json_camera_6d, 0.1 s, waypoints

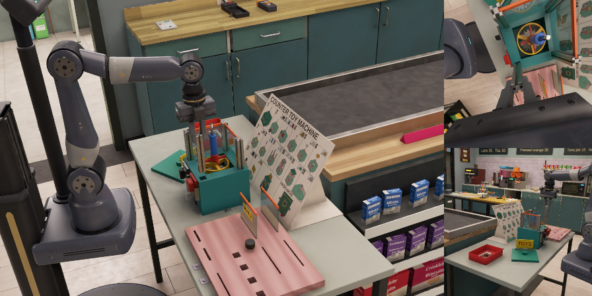R -71 -31 1573, 7 86 50, 93 -24 28, 19. Base. Camera 1805, -7 -87 -50
{"arm": {"position": [-0.071, -0.031, 1.573], "rotation": [-0.355, -0.445, 0.822, 0.932, -0.236, 0.275], "gripper": 0.019}, "base": [0.000, 0.000, 0.000]}

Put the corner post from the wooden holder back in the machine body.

{"arm": {"position": [-0.069, -0.013, 1.583], "rotation": [-0.355, -0.442, 0.823, 0.932, -0.234, 0.276], "gripper": 0.000}, "base": [0.000, 0.000, 0.001]}
